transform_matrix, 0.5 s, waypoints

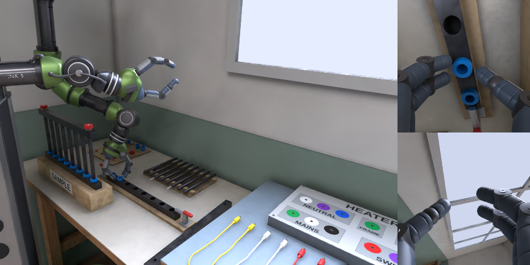R 404 -222 502, 97 0 25, -25 0 97, 30, tips 0 -24 146, 12 23 147, -12 23 147. L 270 74 60, 8 2 -100, -98 -19 -8, 27, tips 0 22 145, 12 -22 146, -12 -22 146. Base. Camera 191 -1000 619, 34 88 -34, 94 -35 3
right matrix: 0.003 -0.254 0.967 0.404 1.000 0.000 -0.003 -0.222 0.000 0.967 0.254 0.502; gripper: 0.030; thumb: 0.000 -0.024 0.146; index: 0.012 0.023 0.147; middle: -0.012 0.023 0.147
left matrix: 0.187 -0.979 0.081 0.270 -0.982 -0.185 0.023 0.074 -0.007 -0.084 -0.996 0.060; gripper: 0.027; thumb: 0.000 0.022 0.145; index: 0.012 -0.022 0.146; middle: -0.012 -0.022 0.146
base: 0.000 0.000 0.000

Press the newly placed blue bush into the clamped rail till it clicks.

right matrix: 0.003 -0.254 0.967 0.404 1.000 0.000 -0.003 -0.221 0.000 0.967 0.254 0.502
left matrix: 0.180 -0.984 0.004 0.250 -0.984 -0.180 0.003 0.071 -0.002 -0.005 -1.000 0.063; gripper: 0.030; thumb: 0.000 0.024 0.145; index: 0.012 -0.023 0.147; middle: -0.012 -0.023 0.146
